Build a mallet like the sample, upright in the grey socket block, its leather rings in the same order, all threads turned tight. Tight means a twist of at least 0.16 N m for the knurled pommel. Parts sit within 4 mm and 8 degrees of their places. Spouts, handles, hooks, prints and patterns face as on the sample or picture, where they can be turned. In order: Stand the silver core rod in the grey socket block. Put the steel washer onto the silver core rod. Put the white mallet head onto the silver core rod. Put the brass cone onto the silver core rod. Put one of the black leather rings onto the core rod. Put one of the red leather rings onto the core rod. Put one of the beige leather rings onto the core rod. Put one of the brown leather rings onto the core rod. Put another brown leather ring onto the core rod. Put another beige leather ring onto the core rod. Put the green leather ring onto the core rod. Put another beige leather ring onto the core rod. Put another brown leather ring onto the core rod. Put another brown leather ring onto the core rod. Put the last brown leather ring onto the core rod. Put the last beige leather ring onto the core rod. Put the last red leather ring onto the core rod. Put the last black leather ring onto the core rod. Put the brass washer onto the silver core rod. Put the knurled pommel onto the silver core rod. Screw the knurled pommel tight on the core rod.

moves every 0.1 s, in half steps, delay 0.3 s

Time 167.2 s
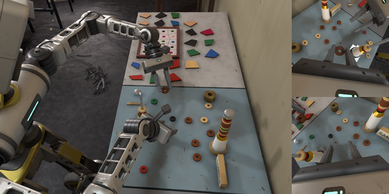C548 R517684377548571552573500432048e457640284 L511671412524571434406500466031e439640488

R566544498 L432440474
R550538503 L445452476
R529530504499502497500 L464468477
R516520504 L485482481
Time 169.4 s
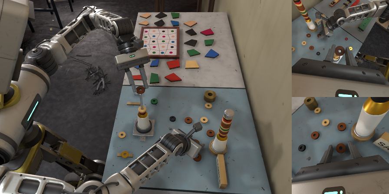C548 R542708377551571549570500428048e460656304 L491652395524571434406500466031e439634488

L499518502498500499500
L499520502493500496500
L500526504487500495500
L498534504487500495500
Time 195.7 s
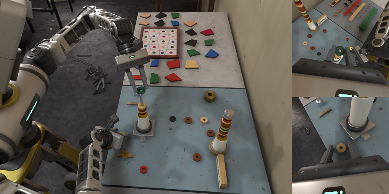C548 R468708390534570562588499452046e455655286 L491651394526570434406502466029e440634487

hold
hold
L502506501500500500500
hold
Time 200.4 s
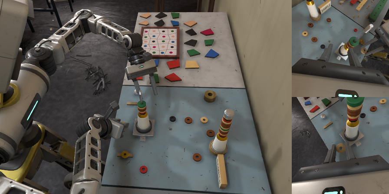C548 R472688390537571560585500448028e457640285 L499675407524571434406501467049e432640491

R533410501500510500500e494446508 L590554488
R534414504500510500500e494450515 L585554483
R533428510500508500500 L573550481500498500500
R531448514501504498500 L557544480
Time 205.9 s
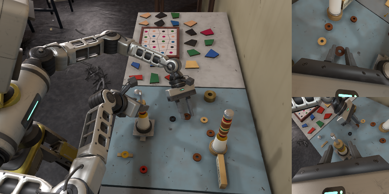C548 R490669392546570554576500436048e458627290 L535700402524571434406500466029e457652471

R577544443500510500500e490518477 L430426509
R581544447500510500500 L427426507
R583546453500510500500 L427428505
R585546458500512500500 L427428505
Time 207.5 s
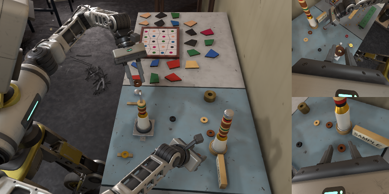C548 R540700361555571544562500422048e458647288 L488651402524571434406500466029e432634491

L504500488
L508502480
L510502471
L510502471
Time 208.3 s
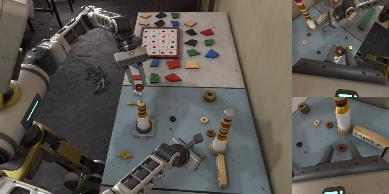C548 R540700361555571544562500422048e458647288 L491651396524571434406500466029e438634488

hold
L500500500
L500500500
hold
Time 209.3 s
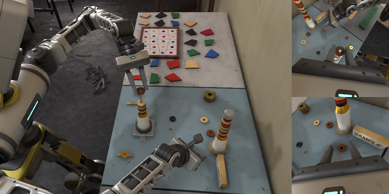C548 R540701361555571544562500422048e458648289 L491654394522575438406500466029e442633486

R503520504 L500522504489500495500
R502514501 L498524504485500494500
R500508500 L498530504488500496500
R500504500 L499534502
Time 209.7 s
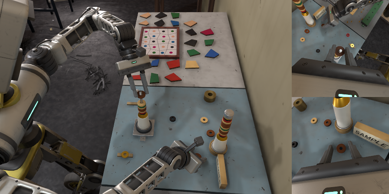C548 R541706362555571544562500422048e458650291 L491658394522577440406500466029e442634486

L500532500
L500522500
L500512500
hold
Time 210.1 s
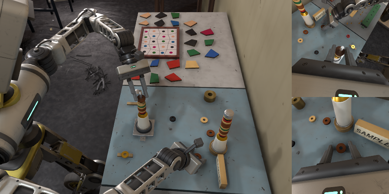C548 R541708362555571544562500422048e458652292 L491664395524571434406501466029e437638489

hold
R500500500500500500460 L500502500500500500520
R500500500500500500460
R500500500500500500461
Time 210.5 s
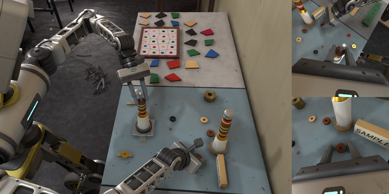C548 R541708362555571544562500422048e458652292 L491667395524571434406501466029e436638489

hold
R500498500 L499498502
R499488502 L498496508
R495472504 L497494519
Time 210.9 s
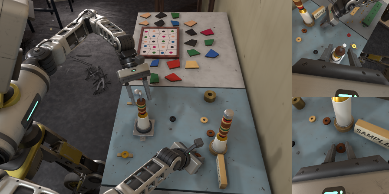C548 R541708362555571544562500422030e458652292 L491667395524571434406501466049e436638489

R485450517 L505488539
R474436529500498500500 L520484553
R460428538500494500500 L553492541
R449426541500492500500e500478491 L586506517500498500500e545496478
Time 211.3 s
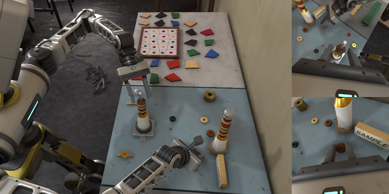C548 R540704363555571544562500422030e458650291 L491666397524571434406501466049e435638490

R445430541499492502500e500452491 L603520497500496500500e565500466
R439434540500492500500e500440496 L604526486500496500500e568506461
R434434540500492500500 L598536481500496500500e569510453
R432436537501492503500 L596540475500494500500
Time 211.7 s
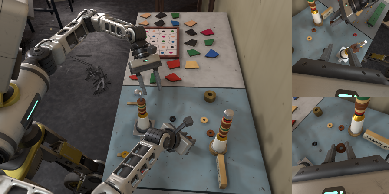C548 R531689371553571546565500424030e458643289 L504666404524571434406500466049e436638489

R430436536502490501500 L593548472501494498500
R428438535500490500500 L590552470501494498500
R426440530500492500500 L586556468501494498500
R425442529500492500500 L583558466501494498500
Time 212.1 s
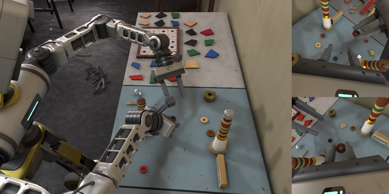C548 R517674379550571550570500428030e458632287 L525673400526571434407499463049e451640479

R424442526500492500500e492456503 L579562464500494500500
R425444527499492502500 L575564464500494500500
R435452525499494502500 L562562467
R449464521 L548554473
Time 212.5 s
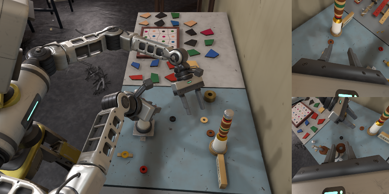C548 R500661386548570553574500433030e456624287 L543686393528571436408500460049e463645465

R470474518500498500500 L532540482501498498500
R489486517 L517526489
R499494511 L507512495
hold
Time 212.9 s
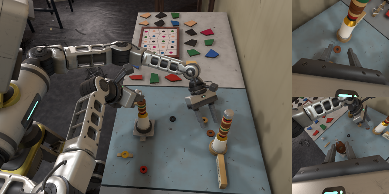C548 R487652390546571554576500435030e455616289 L555698387529571436409499458049e471651447

hold
hold
R506502505
R511502513
R517502520
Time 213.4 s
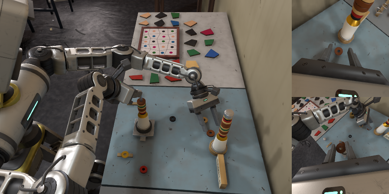C548 R487650392545571554577500436030e455615291 L557700386530571436409500458049e472653443

R519502523
R517502520
R511502513
R505506507
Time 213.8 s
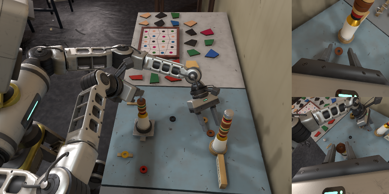C548 R489651395545571554577500436030e456615293 L557700386530571436410500457049e472653443

R501510503
hold
hold
hold
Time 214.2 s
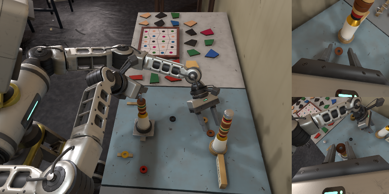C548 R492651398545571554577500436030e457616297 L557700386530571436409500457049e472653443

R502508501495500506500 L500506500
R503516504487500511500 L501510498
R503518504488500510500 L502520496
R502518501494500504500 L503528495
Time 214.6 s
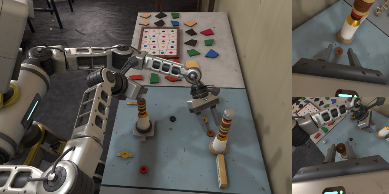C548 R492652398545571554577500436030e457616297 L557700386530571436409500457049e472653443

R501520498501500498500 L504530493
R501520498507500495500 L503524495
R499520497511500492500 L502516496
R497522496511500492500e498510481 L501510498
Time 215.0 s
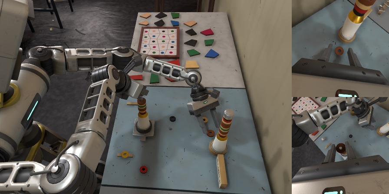C548 R492656399541577549577500436030e458617300 L557705385530571436409500458049e472655439

R497526496507500495500 L500506500
R498526499
R500522500
R500514500
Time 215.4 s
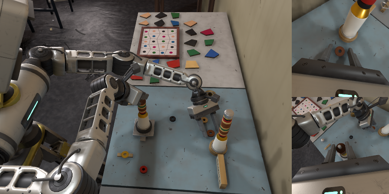C548 R492661398545572554577500436030e458619297 L558708385530571436409500458049e472656438

hold
hold
hold
R500502500500500500515 L500500500500500500460
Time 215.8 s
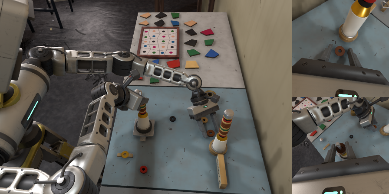C548 R492665398545571555577501436030e459622296 L558708385530571436409500457049e472657438

L500500500498500499460
L500500500500500500470
hold
R499498497 L499492502500500500500
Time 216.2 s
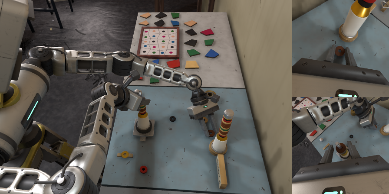C548 R492665398545571555577500436045e459622296 L558708385530571436409500457029e472657438

R496498495 L495480504
R489494487 L481460511
R481492477 L460442520
R483502464 L441432531500502500500
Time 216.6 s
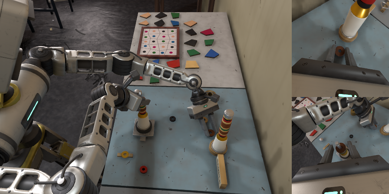C548 R491665397545571555577501436045e459622296 L557706385530571436410500457029e472656440

R497524449 L428430535500504500500
R509544439 L422434534499504502500
R511550438 L419436535499506502500
R511552440e480524451 L417436534
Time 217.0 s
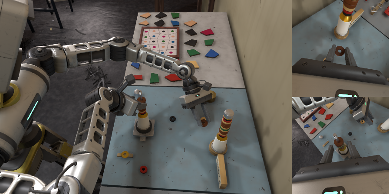C548 R488665391545570555577500436045e457622291 L548695390530571436409501458029e468651454

R511552440 L416438533499506502500
R507550438 L413440529e442466560
R503550437 L415438526500506500500e442470551
R499550436 L414438523500506500500
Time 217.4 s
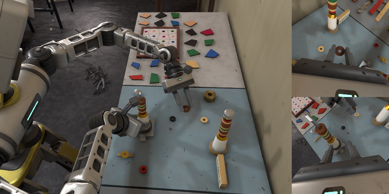C548 R491678376545570555577500436045e452629276 L528679398528571435408501461029e454643476

R496550437 L412438522501506503500
R494548441 L412438518501506503500
R495546444 L411436511
R495540453 L419442504500504500500
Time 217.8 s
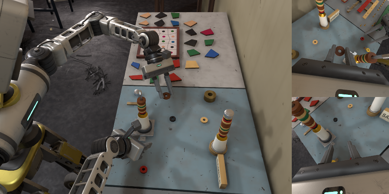C548 R491687364545570555577501436045e447634268 L512668403526571434407501463029e444639484

R494536463e476510476 L430448496
R496528478 L451460486
R499518488 L475476483499502502500
R500512496 L492488485
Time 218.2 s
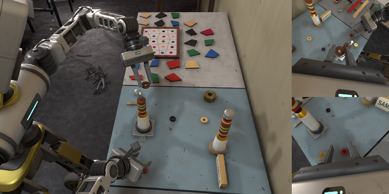C548 R490696353545570555577501436045e439640259 L493655405525571434406501466029e433636491

hold
hold
L500500500
hold
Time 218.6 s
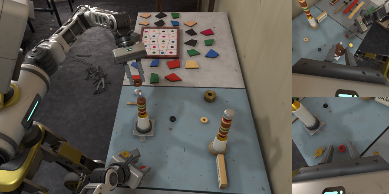C548 R490700351545570555577501436045e437641257 L488650402523571434406500467029e432635491

L502502496
L504502488
L507502479
L510502471
L510502471
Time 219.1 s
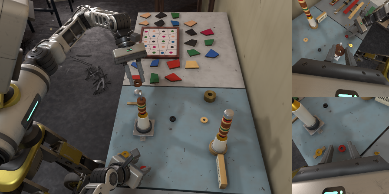C548 R490700351545571555577500436045e437641257 L489651401524571434406500466029e432635491

L507500479
L504504488
L502510496e497492501
L500510500e497496501
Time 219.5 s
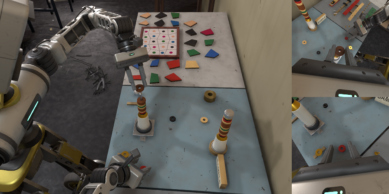C548 R490700351545571555577500436045e437641257 L490651396523571434406500467029e438634488

hold
hold
L500500500
hold
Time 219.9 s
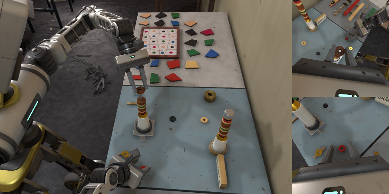C548 R490700351545570555577500436045e437641257 L491652395524571434406500466029e438634488

L500504500504500500500
L502512496513500505500
L503516495515500506500
L502518496512500504500
L500518500504500500500
L499520502495500497500
